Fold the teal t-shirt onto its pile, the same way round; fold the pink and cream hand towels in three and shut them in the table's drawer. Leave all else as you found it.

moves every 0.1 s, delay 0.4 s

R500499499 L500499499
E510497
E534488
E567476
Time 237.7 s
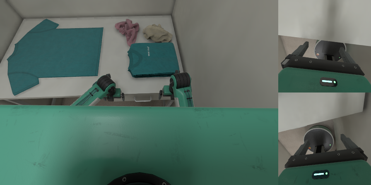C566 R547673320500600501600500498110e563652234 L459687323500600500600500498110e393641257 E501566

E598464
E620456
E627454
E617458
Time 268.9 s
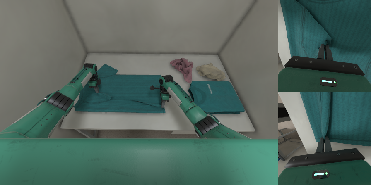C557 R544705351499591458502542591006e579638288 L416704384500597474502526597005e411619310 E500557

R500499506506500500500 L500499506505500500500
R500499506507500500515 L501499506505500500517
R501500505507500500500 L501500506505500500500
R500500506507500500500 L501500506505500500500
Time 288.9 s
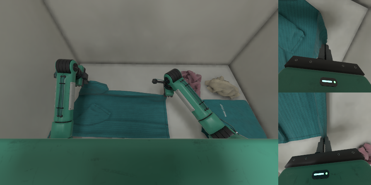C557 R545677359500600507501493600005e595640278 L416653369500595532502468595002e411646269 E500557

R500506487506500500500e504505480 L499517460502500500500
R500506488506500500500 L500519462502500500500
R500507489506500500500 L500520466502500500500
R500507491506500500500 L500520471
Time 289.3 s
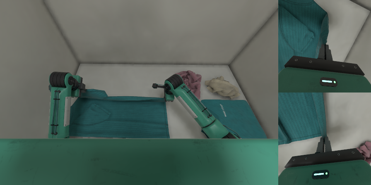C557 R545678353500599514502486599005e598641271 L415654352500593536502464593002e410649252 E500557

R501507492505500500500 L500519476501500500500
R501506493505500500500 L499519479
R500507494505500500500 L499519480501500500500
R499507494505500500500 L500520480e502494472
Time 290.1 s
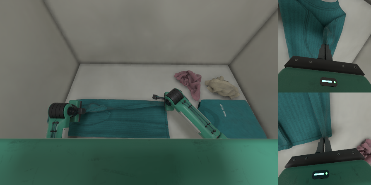C557 R545684346501596530501470596005e602644257 L414671328501592540502460592002e413648216 E500557

R499509498505500500500 L500524491501500500500
R499508498504500500500 L500522493501500500500
R500504499503500500500 L500513496
hold
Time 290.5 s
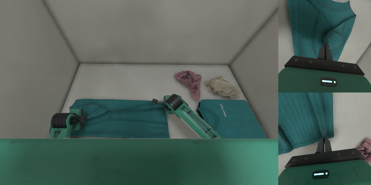C557 R544688344501593537501463593005e603644252 L414681321501591541502459591002e415645206 E500557

R500500499
hold
hold
hold
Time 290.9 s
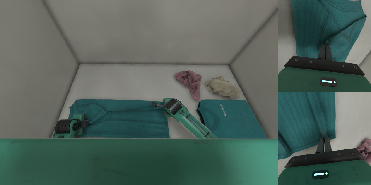C557 R544691344501591542501458591005e603644249 L414690318501591542502458591002e417644202 E500557

hold
R500499500 L499500500
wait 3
R500500498497500500500 L500499497497500500500
R500501498493500500500 L500500495494500500500
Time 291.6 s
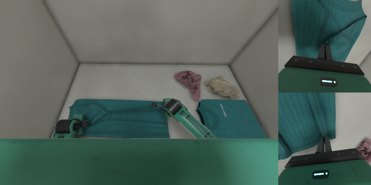C557 R544691344501591542501458591005e603644249 L414690318501591542501458591002e417644202 E500557

R500501498492500500500 L500500495492500500500
R500500497492500500511 L500500495491500500513
R500500495491500500500 L500500494491500500500
R500499494491500500524 L500500492491500500515
R500498493491500500500 L500500491491500500500
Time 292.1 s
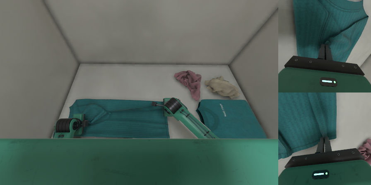C557 R544692343501593538501462593005e603644251 L414690317501592538501462592002e416645203 E500557

R500499491491500500500 L500499491492500500500
R500499489492500500500 L500499490493500500500
R500499488494500500500 L500499488495500500500
R500499485495500500500 L501499486496500500500
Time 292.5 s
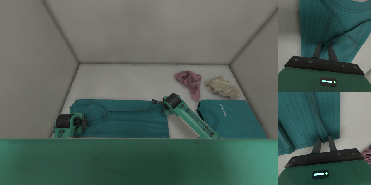C557 R544692342501597525501475597031e601644255 L414691315500597525501475597030e415646208 E500557

R500499483494500500500 L501499485496500500500e496497495
R500498483494500500500 L500499484496500500500
R500498483494500501500 L499499484496500500500
R500499484494500500500 L499498486496500500500
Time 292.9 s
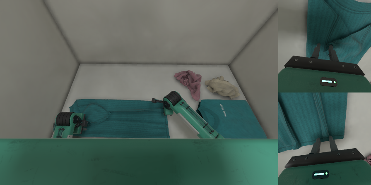C557 R544692337500599514501486599031e601644256 L414691311500599515502485599030e414646209 E500557

R500498485495500500500 L500497487496500500500
R500493488497500500500 L500494488497500500500
R501487491 L500488490497500500500
R500479493 L500480491497500500500
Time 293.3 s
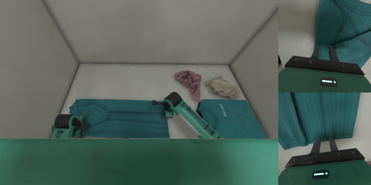C557 R544691330500600505501495600031e601644254 L414691304500600509501491600030e412645206 E500557

R500472494e500500501 L500473492498500500500
R500466495 L500468492498500500500
R500465495 L500467493498500500500
R500477497 L500479496
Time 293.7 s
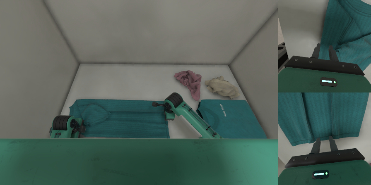C557 R544689325500600500501500600031e602644253 L414688299500600504502496600030e412644205 E500557

L500493498499500500500
hold
hold
hold
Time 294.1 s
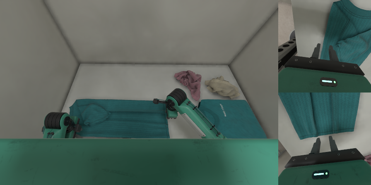C557 R544675323500600501502499600031e603644255 L414675296500600501502499600030e410644206 E500557

B498496505
B496490514
B493483524
R503499498 B490477533
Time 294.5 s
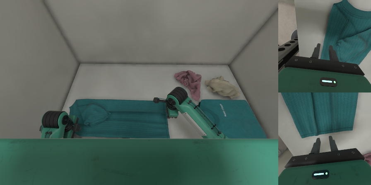C557 R544673323500600500502500600031e603644255 L414673296500600500502500600030e410644206 E500557

B487470542
L502499499 B485464550
B483459557
B481454565
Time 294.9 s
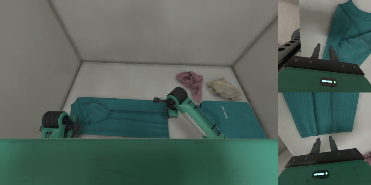C557 R544673323500600500501500600031e604644255 L414674296500600500502500600030e411644206 E500557

B480449571
B479447574
B478444577
B478442580
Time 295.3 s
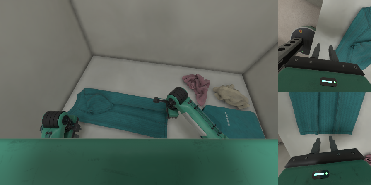C557 R544673323500600500501500600031e603644255 L414673296500600500502500600030e411644207 E500557

B478443579
B478443580
B478444578
B479446574
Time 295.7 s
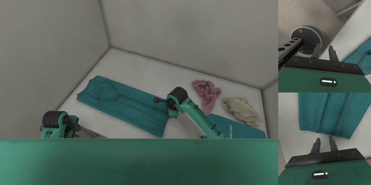C557 R544673323500600500501500600031e605644257 L414673296500600500502500600030e414645203 E500557

B480449570
B482453565
B483458560
B485464551
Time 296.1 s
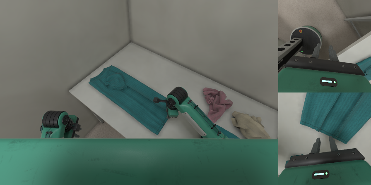C557 R544673323500600500501500600031e603644256 L414673296500600500502500600030e410645207 E500557

B487469543
B490476534
B492483525
B495490515
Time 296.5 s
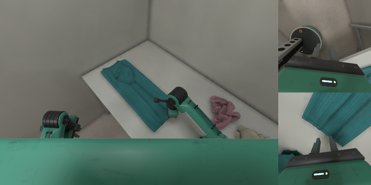C557 R544673323500600500501500600031e602644256 L413673296500600500502500600030e409645207 E500557

hold
hold
R499499500 L502500500500501500500 B500500500
R504499503500498500500 L520500502500508500500
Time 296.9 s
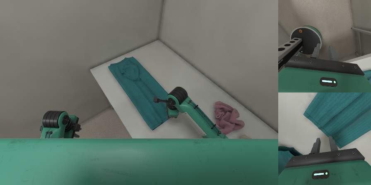C557 R544673323500600500501500600031e602644256 L413673296500600500502500600030e409645207 E500557

R510499506500496500500 L540499505500515500500
R512500508500496500500 L548499507500518500500
R511501509500496500503 L548500508500519500503
R509501508500496500500 L546500507500519499500
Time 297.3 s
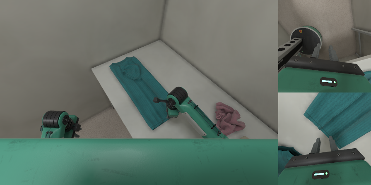C557 R544673323500600500501500600031e603644255 L414674296500600500502500600030e411645207 E500557

R509500507500496500500 L544500506500518499500e503506521
R509500507500496500500 L543501506501518499500e503506523
R509501507501496500500 L542502506501518499500
R509502507501495500500 L541502506500518500500
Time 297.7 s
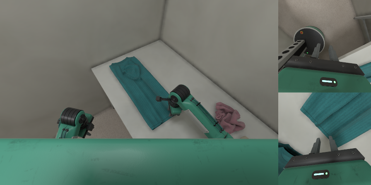C557 R547673326500600500496500600031e605642258 L430674299500600500524500597030e411647213 E500557

R509502506500495500500 L540501506500519500503
R508502506500496500503 L538502506500519499500
R507501507500496500500 L537502505500519499500
R507502506500496500500 L537502505500519499500
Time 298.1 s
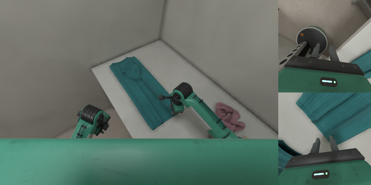C557 R552674330500600500489500599034e609640259 L452674302500600500553500585033e414650222 E500557

R508503505500496500500 L535502505500518499500
R507503505500495500500 L534503505500518500500
R506502506500495500505 L532503505500518500503e509500525
R506503505500496500500 L530503505500519499500e508500525
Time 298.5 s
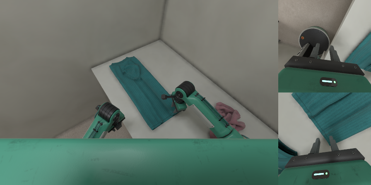C557 R556675334500600500482500598034e611638261 L469675305500600500575500566036e418652233 E500557

R506503505501496500500 L529503504500519499500e510500523
R506503504501496500500 L528503503500518499500e511499522
R506503504500496500500 L526503503500518499504
R505503504500496500500 L525504503500518499500
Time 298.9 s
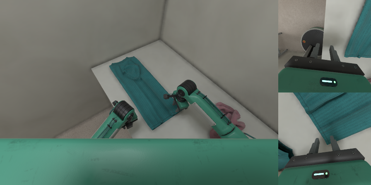C557 R559677336500600500476500597039e613636262 L484677307499600500590501543036e423653244 E500557

R504503504500495500503 L524504504500518500500
R504504503500496500500 L522504503500518500500
R504504503500496500500 L521504502500519499500
R503504503500496500500 L519504502500519499500
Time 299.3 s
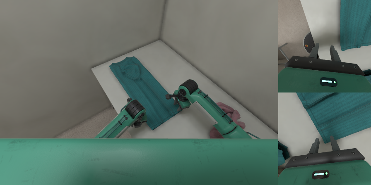C557 R562679338500600500470500595039e615635263 L496679309500600500599500516040e428653253 E500557

R503504503500496500500 L517504503500518500503
R503504502500495500500 L516504502500518500500
R502504502500495500503 L515504502500518499500
R502504502501496499500 L513504501500519499500
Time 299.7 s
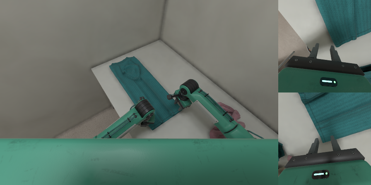C557 R564681340500600500463500593042e616634264 L507681311500600500599500488040e432651261 E500557

R502504502501496499500 L511505501500519499504
R501504501500496500500 L509505501500518500500
R501504500500496500500 L508505501501518500500
R501504500500496500500 L507504500500519499500
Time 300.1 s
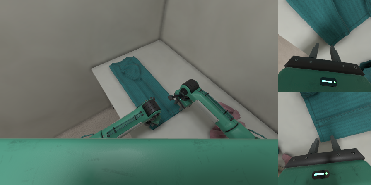C557 R566683342500600499457500590044e617633264 L514683312500600500592500461040e435650269 E500557

R500505500500495500500 L504504500500518500500
R499505500500495500500 L502505500500518500500
R500505499500496500500 L501506500500517500503
R500505499 L500505499500511499500
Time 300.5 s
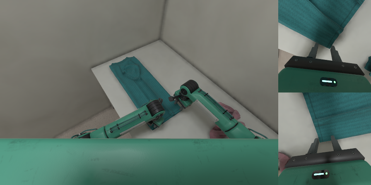C557 R567685343501600500452500587045e618632265 L519686313500600500577500437044e436648275 E500557

R499506499 L500506499
R499506499 L499507499
R499507499 L499507499
R499508499 L499508499
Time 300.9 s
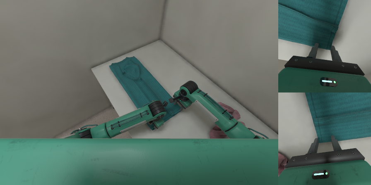C557 R567688343500600500446500584045e618632265 L521688313500600500557500418047e435645280 E500557

R499509499 L499509499
R499509499 L499509499
R499508499 L500508499500500500497
R499504499 L500505499500500500509
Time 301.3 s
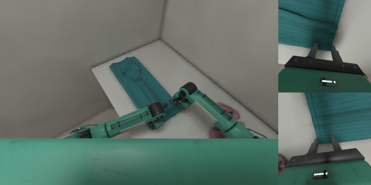C557 R567691343500600500445500584045e617632265 L521691313500600500554500416047e434646279 E500557

hold
hold
hold
hold
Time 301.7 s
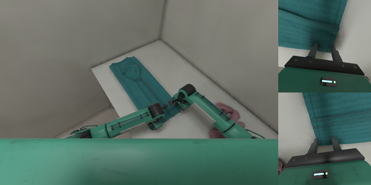C557 R567695343500600500445500584045e617633265 L521695313500600500555500416045e435646279 E500557

R499503499500500500490 L498503499500500500490
R499503499500500500490 L498503499500500500490
R500503499500500500490 L499504499500500500490
hold
R500503499500500500503
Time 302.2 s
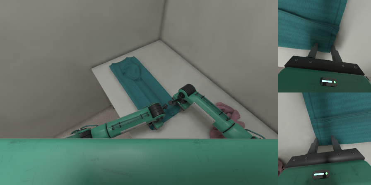C557 R567695344501600500445500584045e617633265 L521695314500600500555500416046e435646279 E500557

hold
R500503499500500500490 L499503498500500500490
R500503498500500500490 L499503498500500500490
R500503498500500500493 L498504498500500500490
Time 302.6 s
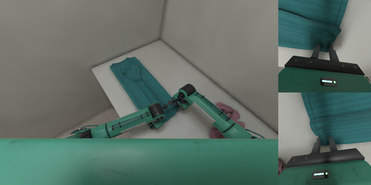C557 R567695344500600500445500584028e617633265 L521695314500600500554500416031e435646279 E500557

L498504499499500500490
hold
L499504498
R500503499500500500493 L499503498500500500493
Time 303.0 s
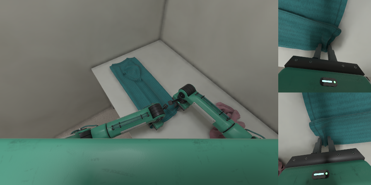C557 R567695344500600500445500584021e617633265 L521695314500600501554500416022e435646279 E500557

R500503499500500500493 L499503498500500500493
R500503499500500500495
R500503499500500500495
hold
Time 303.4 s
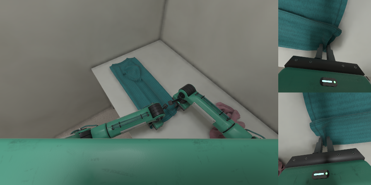C557 R567695344500600500445500584015e617633265 L521695314500600500554500416014e435646279 E500557

hold
hold
hold
hold
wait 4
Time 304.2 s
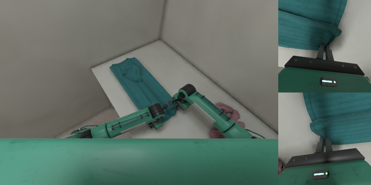C557 R567695344500600500445500583008e617633265 L521695314500600500554500416008e435646279 E500557

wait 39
R501499497 L500500497
R502495495e501501496 L501496495
R503493494 L502493493
R504492492 L504491491
R506492488 L506493488e504499500
R509494484 L509495484
R512496480 L512496480
R515497475 L515497475
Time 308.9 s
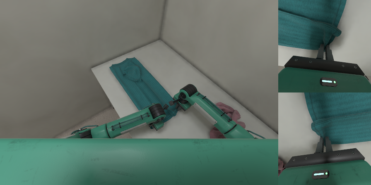C557 R568693342500600500445500583008e618633263 L522693312500600500554500416007e435646278 E500557

R517497473 L517497473
R517497472 L517497472
R516496474 L516497474
R514496477 L514496477
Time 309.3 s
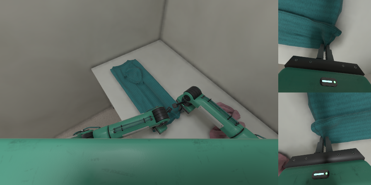C557 R572691335500600500445500584008e623630257 L526691305500600500554500416007e438647277 E500557

R510496483 L510496483
R506494489 L506494489
R501489496501500500500 L501490496501500501500
R499483501502501501500e504497497 L498483501502500501500
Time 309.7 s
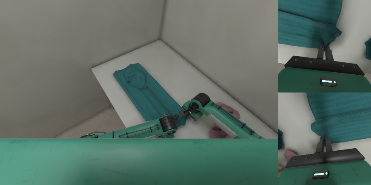C557 R579690324500600500445500583008e631624248 L533690294500600500554500416007e444648272 E500557

R496476506503501502500 L496476506503500502500
R494472508503500502500 L495471508504500502500
R494470510503500502500 L495470510504500502500
R493471511503500502500 L493472511503500502500
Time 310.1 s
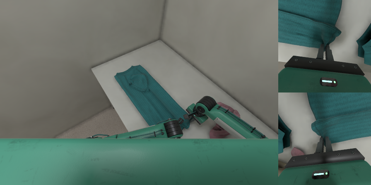C557 R582687319500600501445499583008e636620244 L536688289499600501554501416007e447649270 E500557

R493475512504500502500 L492475512503500502500e502492517
R492477513504500503500 L492478513504500503500e498487530
R490480514504500503500 L490480515504500503500e493478546
R489480516504500503500 L489481516504500503500e490473550
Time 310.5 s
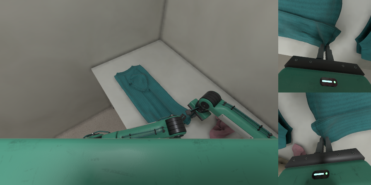C557 R581676323497600505446494584008e637618245 L535676293497600506554507416007e448647274 E500557

R488481518504500502500 L488482518503500502500e490473545
R486482520504500502500 L487482519503500502500e491474539
R485483521504500503500 L485483521504500503500e490475533
R485483522504500503500 L485483523504500503500e490475529
